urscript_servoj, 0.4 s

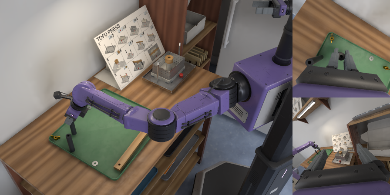R joints 146 112 63 142 115 44 -24, 404 -207 378, 60 80 -7, 78 -60 -18, 94. L joints 73 103 101 79 64 70 6, 395 768 104, 33 33 -88, 72 -69 0, 21. Torso joints 701. Base. Camera -496 879 1055, 63 -34 -70, -47 -88 0
servoj([2.5510, 1.9520, 1.0911, 2.4728, 2.0021, 0.7638, -0.4171]) # right
rq_move(0) # right
servoj([1.2748, 1.8026, 1.7648, 1.3783, 1.1159, 1.2276, 0.1057]) # left
rq_move(198) # left
set_torso([0.701])
set_base([0.000, 0.000, 0.0000])

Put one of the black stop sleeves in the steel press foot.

servoj([2.5537, 1.9458, 1.0945, 2.4703, 2.0025, 0.7639, -0.4105]) # right
servoj([1.2114, 1.8546, 1.9217, 1.6641, 1.0363, 1.3527, 0.1806]) # left
rq_move(255) # left
set_torso([0.699])
set_base([0.000, 0.000, 0.0003])
